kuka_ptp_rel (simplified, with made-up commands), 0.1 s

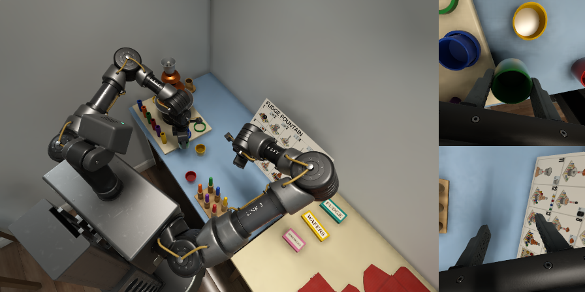R joints 124 29 -119 125 -57 -2 87, 505 -168 972, 33 13 -93, 93 11 34, 68. L joints 104 19 -117 112 -64 4 -45, 471 151 840, 0 0 -100, -70 -71 0, 53. Torso joints 664. Base. Camera -6 -375 1867, 46 30 -83, 60 -80 4

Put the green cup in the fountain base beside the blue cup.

R: PTP_REL {A1 -0.45, A2 -0.02, A3 -0.18, A4 0.10, A5 0.13, A6 -0.60, A7 0.00}
L: PTP_REL {A1 0.34, A2 -0.47, A3 -1.20, A4 -4.63, A5 0.56, A6 2.06, A7 -3.89}
L: GRIP(44.9)
SET_torso({t1 3.8})
